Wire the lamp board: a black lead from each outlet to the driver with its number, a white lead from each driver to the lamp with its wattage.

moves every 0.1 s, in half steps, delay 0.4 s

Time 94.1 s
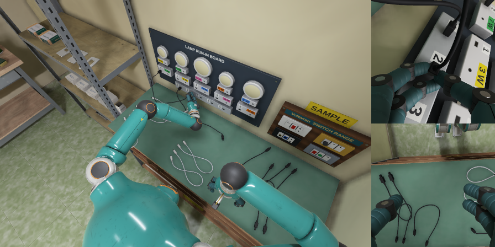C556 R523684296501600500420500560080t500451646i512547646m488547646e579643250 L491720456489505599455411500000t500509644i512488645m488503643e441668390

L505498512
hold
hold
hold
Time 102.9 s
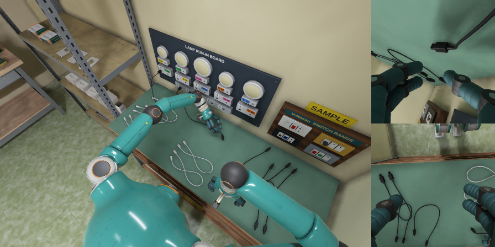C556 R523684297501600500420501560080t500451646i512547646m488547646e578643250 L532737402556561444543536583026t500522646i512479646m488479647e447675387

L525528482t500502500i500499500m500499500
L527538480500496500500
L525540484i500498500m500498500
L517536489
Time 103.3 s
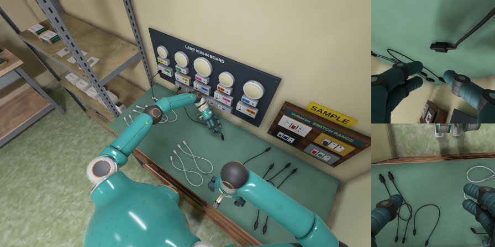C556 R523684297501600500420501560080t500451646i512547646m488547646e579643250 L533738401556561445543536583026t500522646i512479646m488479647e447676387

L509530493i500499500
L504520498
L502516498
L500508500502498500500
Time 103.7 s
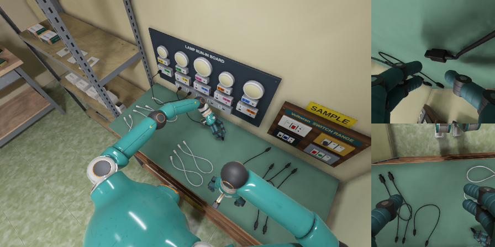C556 R523684297501600500420501560080t500451646i512547646m488547646e579643250 L538746397557561445541536584030t500524646i512477647m488477647e453683383

hold
hold
hold
Lt500499500i500501500m500502499
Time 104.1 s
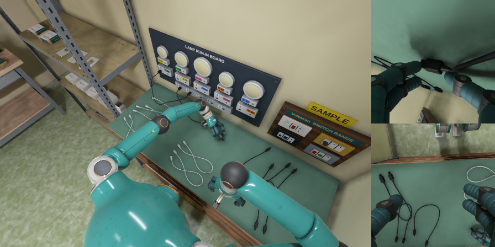C556 R523684297501600500420501560080t500451646i512547646m488547646e579643250 L539749397558562446541535584029t500523645i512477647m488477647e454686381

L500506500t500495499i500504499m500505499
Lt500490497i500508498m500509498
L498506498t500485494i500513496m500512496
Lt500487495m500510496
Lt500494499i500509498m500505499
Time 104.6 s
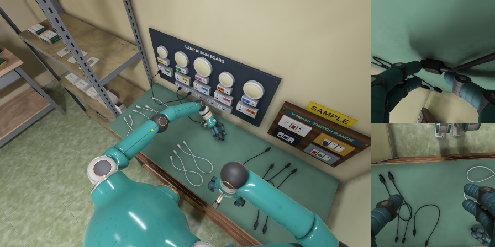C556 R523684297500600500420501560080t500451646i512547646m488547646e579643250 L539749397558562447541535585027t500522645i512478646m488479646e454686381

Lt500503503i500503500m500499502
Li500504499
Lt500500501i500505499m500500501
Lt500497500
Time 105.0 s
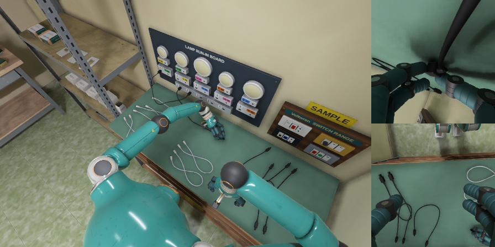C556 R523684297501600500420501560080t500451646i512547646m488547646e579643250 L539750397557562447541535584006t500510641i512484645m488490643e454687381

Lt500496499i500503500m500502500
Li500504500m500502500
Li500505499
Lt500497499
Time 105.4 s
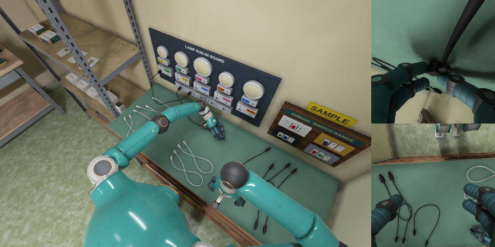C556 R523684297501600500420501560080t500451646i512547646m488547646e579643250 L539750397557562446541535584009t500513644i512486645m488489645e454687381

Li500506498m500502500
L496498504500492500500
L489494509500482500500t500497499
L481490517500474498500t500496499
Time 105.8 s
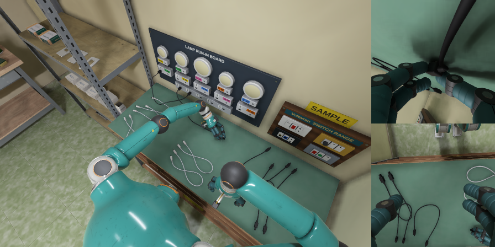C556 R523684297501600500420501560080t500451646i512547646m488547646e579643250 L539750397557562446541535584007t500512644i512486646m488490645e454686381

L475494520500468498500
L470496522500464500500i500506498
L470500522498464500500i500506498
L475502518498466500500m500501500
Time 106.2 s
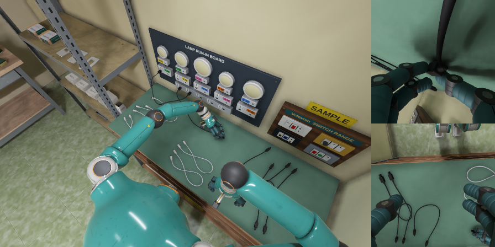C556 R523684297500600500420500560080t500451646i512547646m488547646e579643250 L537749399564562454530535589006t500512644i512486646m488492645e444679388

L481508515500470500500
L489506509500480500500t500498500i500503499
L496504504500492500500t500501500i500499500m500499500
Lt500502500i500498500m500497500
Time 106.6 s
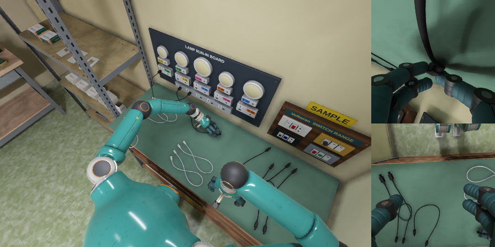C556 R523684297500600500420500560080t500451646i512547646m488547646e579643250 L531749404574561472506536593005t500511644i512486646m488492645e431671394

Lt500503500i500497500m500496500
hold
Lt500502500m500495501
Lt500503500m500495501
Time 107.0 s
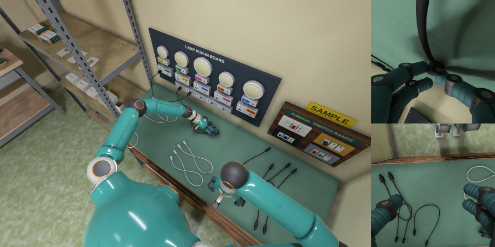C556 R523684297500600500420501560080t500451646i512547646m488547646e579643250 L529750406576562479497535593007t500512644i512485646m488492645e428671395

Lt500503501m500495501
Lt500503501m500496501
hold
hold
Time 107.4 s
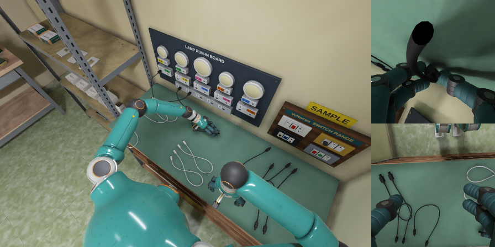C556 R523684297501600500420501560080t500451646i512547646m488547646e579643250 L529750406576562479497535594013t500515644i512483646m488487645e428671395

hold
hold
Lt500507500i500494500m500494500
Lt500509500
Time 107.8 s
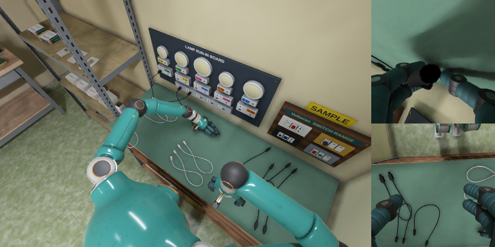C556 R523684297501600500420501560080t500451646i512547646m488547646e579643250 L529750406576562479497535594017t500517645i512483646m488483646e428671395

L500500500t500509501
Lt500508501
L498500502
L496490504
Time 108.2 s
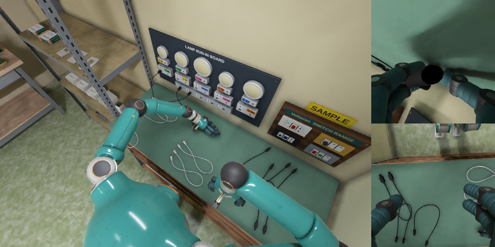C556 R523684297501600500420501560080t500451646i512547646m488547646e579643250 L529750406576562479497535594024t500521644i512479646m488479646e428671395

L492480505t500505501
L490466505t500500501
L486456505t500497500
L483448507t500496500
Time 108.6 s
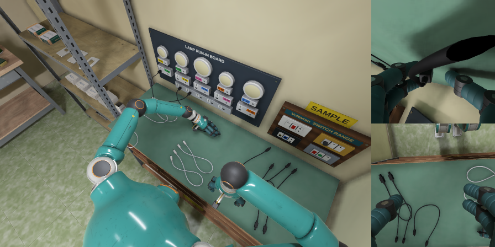C556 R523684297500600500420501560080t500451646i512547646m488547646e579643250 L529749406576562479497535594032t500527645i512477646m488477646e427670395

L484452505
L490472503
hold
hold
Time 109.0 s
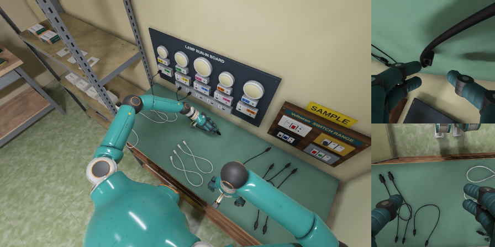C556 R523684297501600500420501560080t500451646i512547646m488547646e579643250 L526740407576562479497535594032t500526646i512477646m488477646e423662396

hold
L513504491505504508500t500495500i500504500m500504500
L525508480509510519500
L538512473512512525500i500504500
L542520467514514529500t500496499m500502500
